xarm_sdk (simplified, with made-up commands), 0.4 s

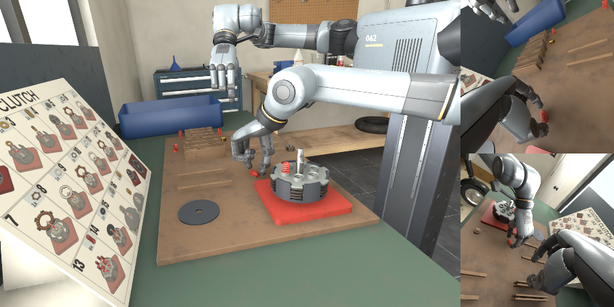R 575 -115 186, 0 0 -100, 55 84 0, 12, tips 17 27 124, 25 67 125, 6 44 75, -13 40 67. L 585 35 39, -1 0 -100, -44 90 0, 16, tips 17 -24 123, 25 -68 125, 6 -44 74, -13 -40 67. Base. Camera 849 541 310, -35 -86 -38, -92 40 -6
right.set_servo_cartesian([574.8, -114.6, 185.9, -179.8, 0.2, 146.8])
right.set_gripper_position(107)
right.move_thumb(16.5, 26.5, 123.9)
right.move_index(25.3, 66.6, 124.8)
right.move_middle(5.6, 43.6, 74.5)
right.move_ring(-13.1, 40.1, 66.9)
left.set_servo_cartesian([584.8, 35.0, 38.6, 179.8, -0.3, -154.1])
left.set_gripper_position(140)
left.move_thumb(16.8, -23.8, 123.3)
left.move_index(25.4, -68.2, 125.2)
left.move_middle(5.6, -44.2, 74.5)
left.move_ring(-13.1, -40.2, 66.8)
base.move(0.0, 0.0, 0.0)

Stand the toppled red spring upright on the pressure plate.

right.set_gripper_position(108)
right.move_thumb(16.6, 26.4, 123.9)
right.move_index(25.5, 66.7, 124.9)
right.move_middle(5.6, 43.7, 75.0)
right.move_ring(-13.1, 40.2, 67.1)
left.set_servo_cartesian([585.5, 35.7, 33.8, 179.8, -0.2, -154.1])
left.move_thumb(17.0, -23.7, 123.3)
left.move_index(25.4, -68.4, 125.2)
left.move_middle(5.6, -44.2, 74.0)
left.move_ring(-13.1, -40.2, 67.1)
